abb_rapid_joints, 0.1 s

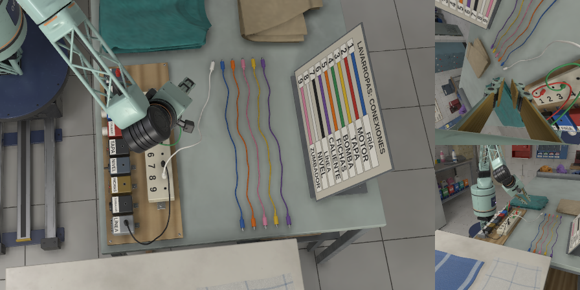R joints 53 47 77 39 81 -20, 693 -523 180, 31 62 -72, -63 -43 -65, 20. Torso joints 13. Base. Camera 644 -1233 1686, 7 33 -94, 99 -11 4
MoveAbsJ [52.7,47.1,77.3,39.3,81.1,-19.9], vmax, fine, tool0;
g_MoveTo 20.4;
Set_torso [13.2];
Set_base [0.0,0.0,0.0];

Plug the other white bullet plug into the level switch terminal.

MoveAbsJ [51.9,48.1,77.1,41.6,83.2,-11.0], vmax, fine, tool0;
g_MoveTo 19.8;
Set_base [0.0,-0.2,0.0];
